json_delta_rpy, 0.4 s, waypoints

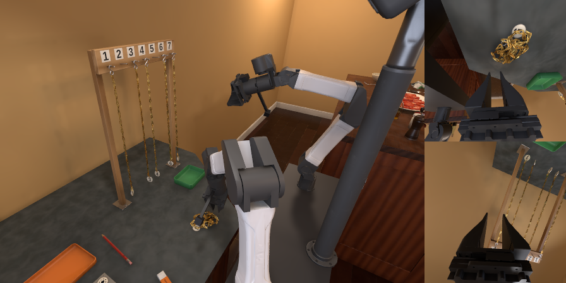R 421 -279 1154, 91 -1 -41, -10 97 -24, 32. L 311 15 860, 8 -43 -90, 99 15 2, 20. Camera 30 572 1497, 42 -76 -50, -86 -50 4

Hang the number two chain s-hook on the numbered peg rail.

{"right": {"position": {"x": -48.2, "y": -80.2, "z": -46.9}, "rotation": {"roll": 8.1, "pitch": 17.2, "yaw": -17.1}}, "left": {"position": {"x": -0.2, "y": -9.1, "z": -29.6}, "rotation": {"roll": -0.2, "pitch": 0.1, "yaw": -1.1}}}
